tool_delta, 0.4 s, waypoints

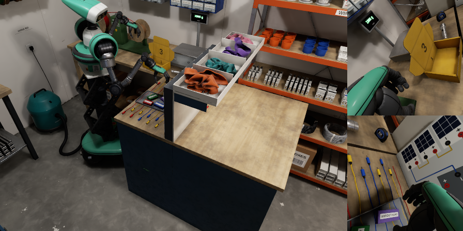R -81 966 1587, 5 98 -18, 99 -3 11, 57, tips 15 11 124, 21 83 125, 4 83 126, -13 84 122, -28 85 110. L -343 882 2231, 7 100 1, -99 7 -12, 35, tips 15 -22 124, 21 -71 126, 4 -72 125, -12 -72 121, -27 -74 109. Base. Camera 1982, 1 63 78, 100 -1 0

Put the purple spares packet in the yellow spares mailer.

R468451512508502532499t500500500i500500500m500500500r500500500l500500500 L500501500500500500501t500500500i501500500m500501500r500501501l500501500 B500500500
